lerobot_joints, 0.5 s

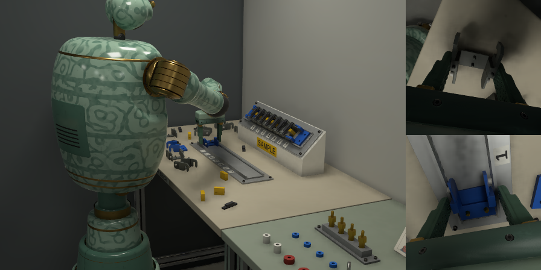R joints 68 -8 -65 51 87 -111 22, 530 44 36, 0 1 -100, -92 40 0, 69. L joints 54 59 -60 95 101 -103 -30, 459 373 27, -2 1 -100, 100 -7 -2, 57. Torso joints 356. Base. Camera -1149 -1551 727, 69 67 -28, 70 -72 0
{"right_j1.pos": 68.0, "right_j2.pos": -7.9, "right_j3.pos": -65.5, "right_j4.pos": 50.9, "right_j5.pos": 87.3, "right_j6.pos": -111.3, "right_j7.pos": 21.6, "right_grip.pos": 63, "left_j1.pos": 53.8, "left_j2.pos": 58.7, "left_j3.pos": -59.7, "left_j4.pos": 94.5, "left_j5.pos": 101.4, "left_j6.pos": -103.4, "left_j7.pos": -30.3, "left_grip.pos": 52, "t1.pos": 355.8, "forward.pos": 0.0, "left.pos": 0.0, "turn_left.pos": 0.0}

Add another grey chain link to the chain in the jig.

{"right_j1.pos": 67.1, "right_j2.pos": -1.2, "right_j3.pos": -67.4, "right_j4.pos": 73.7, "right_j5.pos": 98.8, "right_j6.pos": -125.0, "right_j7.pos": 43.6, "right_grip.pos": 63, "left_j1.pos": 62.7, "left_j2.pos": 55.3, "left_j3.pos": -62.3, "left_j4.pos": 100.8, "left_j5.pos": 109.8, "left_j6.pos": -114.5, "left_j7.pos": -18.4, "left_grip.pos": 43, "t1.pos": 355.9, "forward.pos": 0.0, "left.pos": 0.0, "turn_left.pos": 0.0}
